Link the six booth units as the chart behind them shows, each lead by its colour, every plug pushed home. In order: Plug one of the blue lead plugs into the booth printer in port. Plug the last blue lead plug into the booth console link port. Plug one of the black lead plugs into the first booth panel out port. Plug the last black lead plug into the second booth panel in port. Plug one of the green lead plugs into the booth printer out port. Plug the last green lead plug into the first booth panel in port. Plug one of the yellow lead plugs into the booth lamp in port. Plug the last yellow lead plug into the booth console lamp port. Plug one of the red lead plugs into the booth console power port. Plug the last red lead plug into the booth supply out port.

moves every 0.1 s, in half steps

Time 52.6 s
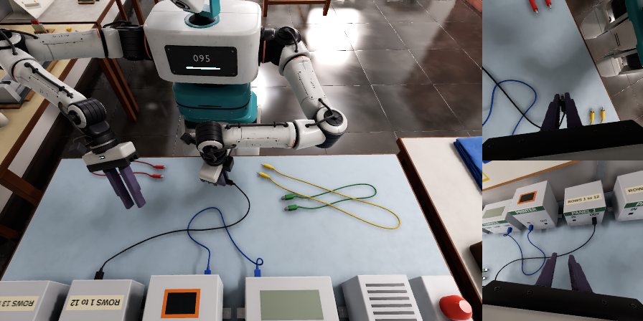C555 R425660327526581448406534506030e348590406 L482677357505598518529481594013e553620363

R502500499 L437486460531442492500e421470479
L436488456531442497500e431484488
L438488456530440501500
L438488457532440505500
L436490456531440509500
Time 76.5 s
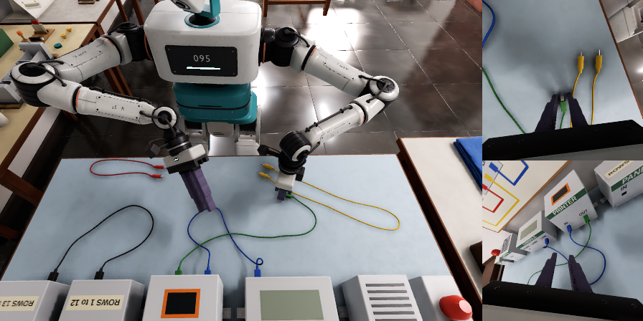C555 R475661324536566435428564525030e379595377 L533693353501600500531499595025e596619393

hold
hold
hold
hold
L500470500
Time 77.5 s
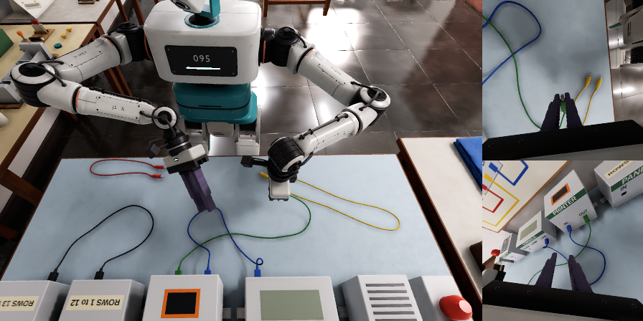C555 R475661324536566435428564525030e379595377 L520676344499598520497480598013e583616379

L418482448534438504500
L417482447533438507500e416500449
Re503492501 L417482447530438512500e425500463
L417484447528436517500e438510473
L417484447527436520500e448514482
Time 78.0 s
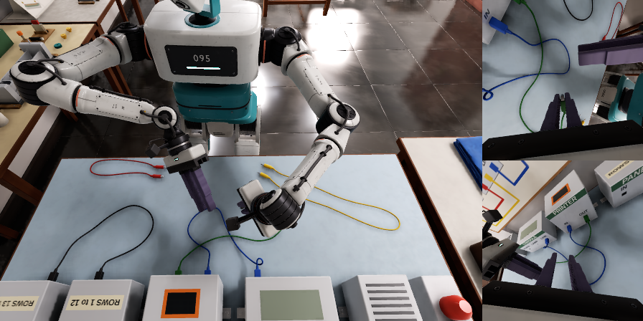C555 R475661324536566435428564525030e379594377 L497671330469585542449448569013e560618365

L416484445524436523500e461518487
L417484442521436526500e480522497
L422484444518438529500e499526503
L436486452512448525500
L454490464507460519500
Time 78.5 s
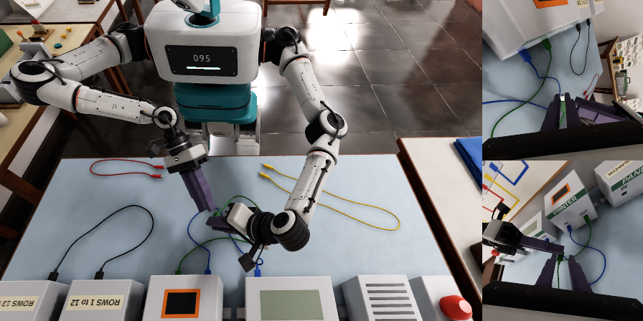C555 R475661324536566435428564525030e379594377 L476666316432567529438426525013e554623364

L475494480502478512500
hold
hold
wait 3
L500502500
hold
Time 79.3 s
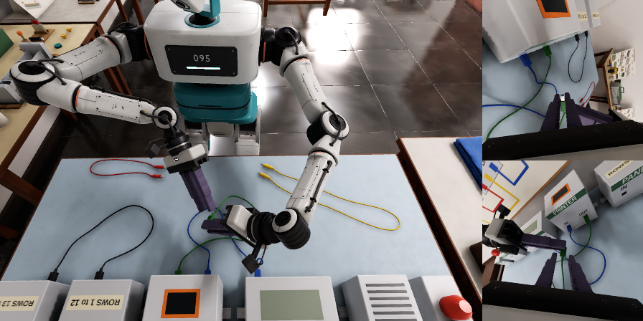C555 R475661324536566435428564525030e379594377 L474666315428564525439423521013e556625365

hold
hold
R505510492 L501500502
R512522482498502501500
R512524480
R509518484
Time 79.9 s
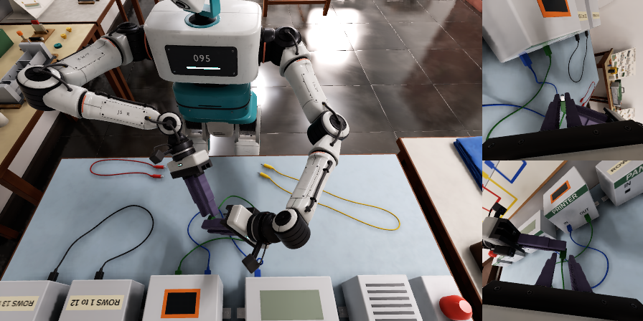C555 R477664321536566434428564525030e382597375 L474666315428564525439423521013e556626365

R506510487
R504506494
R503504497
hold
hold
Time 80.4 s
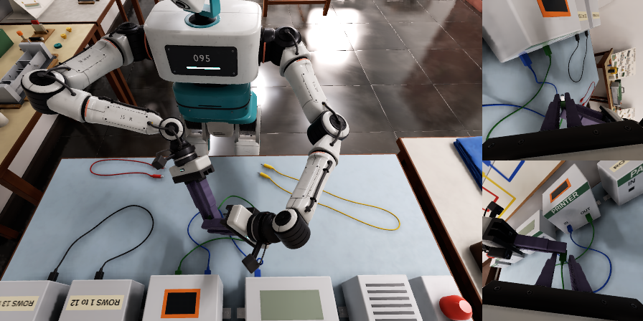C555 R478666319536566434428564525030e383598374 L474666315428564525439423521013e556626365

R501500502500500500470
hold
hold
hold
hold
hold
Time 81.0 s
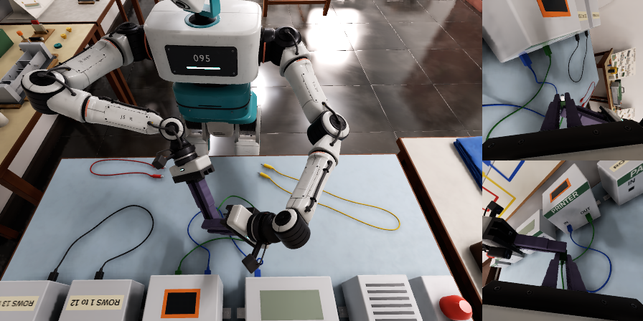C555 R478666320536566434428564525016e383598374 L474666315428564525439423521013e556626365

hold
hold
L500500500500500500517
hold
hold
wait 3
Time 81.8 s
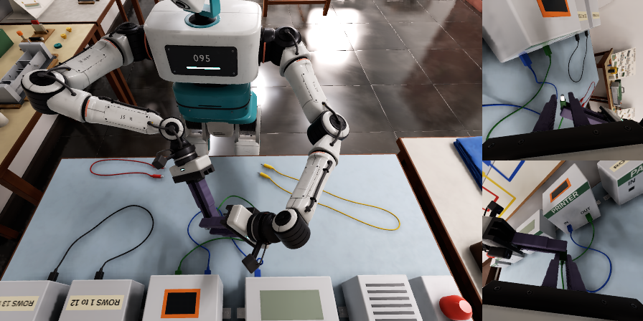C555 R478666320536566434428564525016e383598374 L474666315428564525439423521030e556626365

L509492496
L529474491
L549470505493512494500
L562482534483532485500
R483502496502498506500 L563500557473548480500
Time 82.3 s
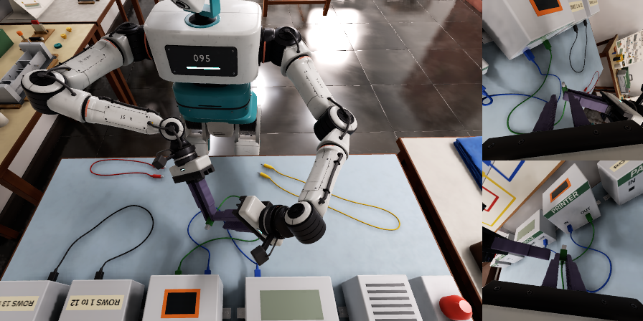C555 R478666320535566434427564525016e383598374 L486661319437572530439431538030e560621366

R455508490506494515500e477472513 L555512569467554481500
R423516485508488525500e470456522 L548518574464556486500
R397524478509482535500e464452529 L544520575464558490500e554494528
R380526474512478541500e469454529 L544520573464558497500e558496533
R373526472510478543500e476458527 L542518569463558504500
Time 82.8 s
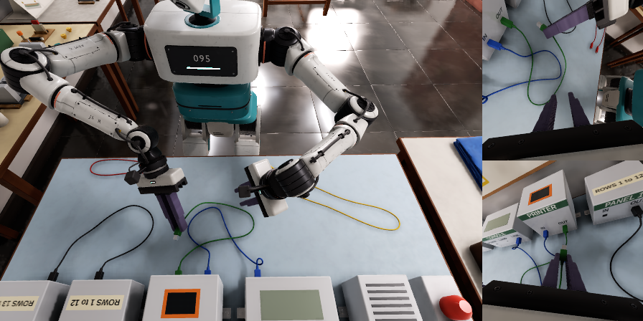C555 R451672314523580444409538516016e375588380 L499666339461588528468459585030e575619373

R373526472507480545500 L542520569464558507500
R373526472505480545500e477504513 L540518568466558513500
R386530465505480541500e479522506 L539516566471558518500
R411534453502484533500e490536495 L538518565474558521500
R444532445500490522500e507538484 L540524568476554522500
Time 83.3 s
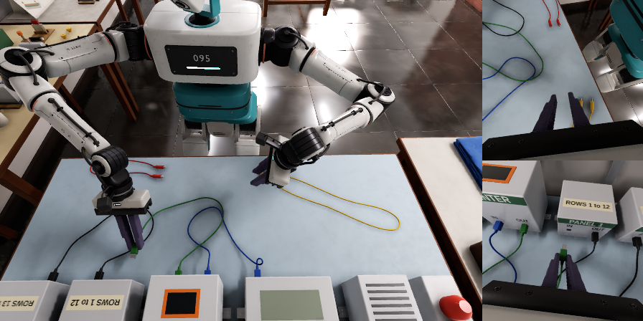C555 R422680303502587450400503501016e369590383 L510671358460589521524488596030e592622389

R475530441500496511500e525534475 L542536574481550522500
R497522454e526520479 L540542568488538518500
L531544552495518510500
L519534531
R500500500 L507516512
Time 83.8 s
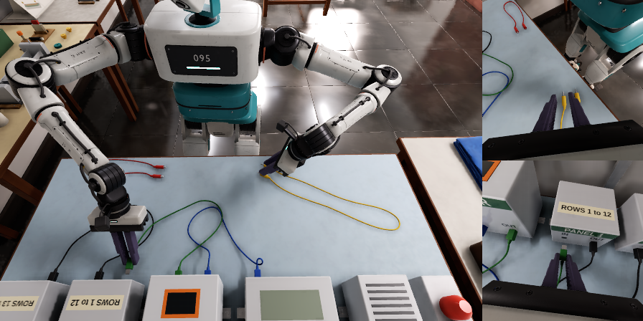C555 R420684296500587450400500500016e374594380 L518681372455586523545500589030e603620408

hold
L500500500
hold
hold
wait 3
R503500492
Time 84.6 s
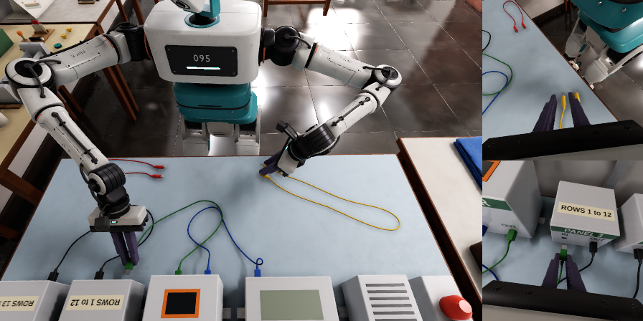C555 R420684295500587450400500499016e374595380 L518681372455586523545500589030e603621408

R505498485
R504498483
R502500484 L500498500
R501500485
R501500487
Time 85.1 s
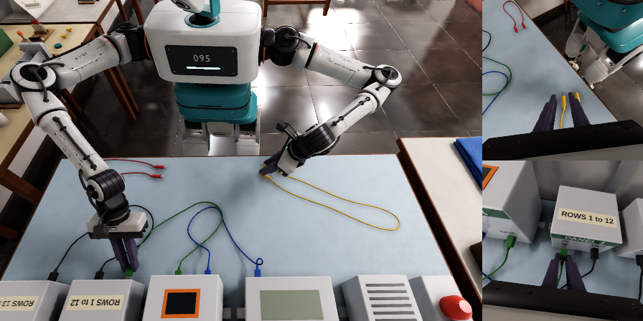C555 R421684291500587450400500499016e376596378 L518681372455586523545500589030e603620408

R501500485
R499500481
R501500476
R501500474 L499502498
R499500477
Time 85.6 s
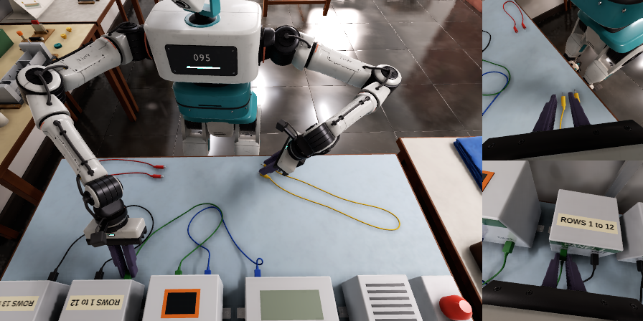C555 R421684287500587451400500500016e379598376 L518681372455586523545500589030e603621408

hold
hold
R500500496
R500500504
R500500506497500499500
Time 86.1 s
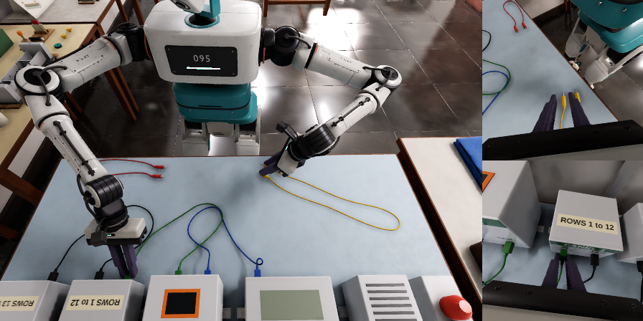C555 R421684287500587450400500500016e378598376 L518681372455586523545500589030e603621407

hold
hold
R502500506500500500514
hold
hold
